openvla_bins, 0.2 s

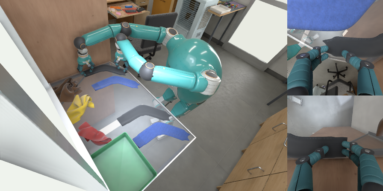R -405 -171 989, -16 57 80, -76 45 -47, 34, tips 0 -26 145, 12 25 147, -12 25 146. L -162 -204 1021, -10 58 80, -95 -30 10, 34, tips 0 26 146, 12 -25 147, -12 -25 147. Base. Camera 1574, 12 -61 -78

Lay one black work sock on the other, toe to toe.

128 128 128 128 128 128 69 128 128 128 128 128 128 128 128 128 127 129 131 128 128 128 69 128 128 128 128 128 128 128 128 128 128 128 128
